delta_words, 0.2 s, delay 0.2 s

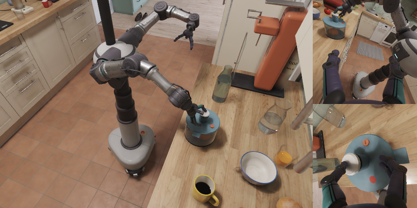R 191 681 549, 64 77 4, -48 44 -76, 55, tips 0 -36 95, 8 30 97, -8 31 97. L 145 584 989, -39 35 -85, -91 -28 31, 83, tips 0 50 96, 8 -49 97, -8 -49 97. Camera 838, 0 73 68, 100 1 0

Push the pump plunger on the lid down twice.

R right 2 down 2 away 1 tipleft 1 close 1t500503502i500505500m500504500 L right 1
